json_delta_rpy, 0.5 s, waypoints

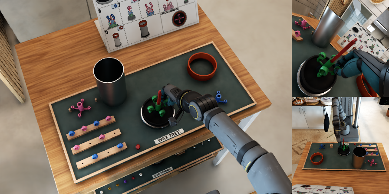R 497 -36 86, 17 12 -98, 98 5 17, 2, tips 13 32 104, 20 47 106, 6 46 105. Base. Camera 103 209 968, 43 -19 -88, -41 -91 -1

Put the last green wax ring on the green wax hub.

{"arm": {"position": {"x": 0.5, "y": 0.9, "z": 10.7}, "rotation": {"roll": 0.0, "pitch": 0.0, "yaw": 0.1}, "grip": 0.23, "thumb": {"thumb_x": -0.1, "thumb_y": -10.3, "thumb_z": -0.1}, "index": {"index_x": -0.2, "index_y": 10.7, "index_z": -0.1}, "middle": {"middle_x": 0.0, "middle_y": 11.8, "middle_z": 0.0}}, "base": {"forward": 0.0, "left": 0.1, "turn_left": 0.0}}
